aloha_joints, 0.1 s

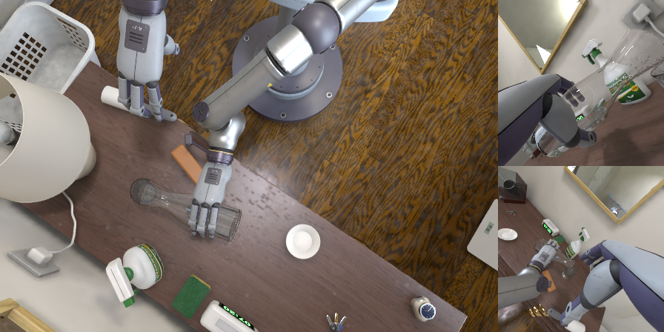R joints -21 17 95 -42 45 39, 557 -200 1095, 0 0 -100, 100 0 0, 106, tips 16 -12 136, 28 115 137, 6 116 138, -18 116 134. L joints -30 86 44 54 -49 -61, 783 -85 812, 71 11 -69, -69 -3 -72, 66, tips 18 -10 136, 26 -93 138, 5 -92 138, -16 -95 134. Camera 739 7 1715, -13 -3 -99, -29 96 1
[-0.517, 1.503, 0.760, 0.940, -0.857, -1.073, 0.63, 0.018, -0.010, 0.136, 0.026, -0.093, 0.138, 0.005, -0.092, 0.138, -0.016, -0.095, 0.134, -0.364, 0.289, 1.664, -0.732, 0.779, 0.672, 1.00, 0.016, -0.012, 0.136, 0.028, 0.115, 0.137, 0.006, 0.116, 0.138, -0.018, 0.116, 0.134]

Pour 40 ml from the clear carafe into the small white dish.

[-0.501, 1.508, 0.780, 0.924, -0.833, -0.920, 0.48, 0.019, -0.046, 0.130, 0.025, -0.075, 0.137, 0.005, -0.079, 0.136, -0.016, -0.090, 0.134, -0.364, 0.288, 1.665, -0.732, 0.779, 0.673, 1.00, 0.016, -0.012, 0.136, 0.028, 0.115, 0.137, 0.006, 0.116, 0.138, -0.018, 0.116, 0.134]
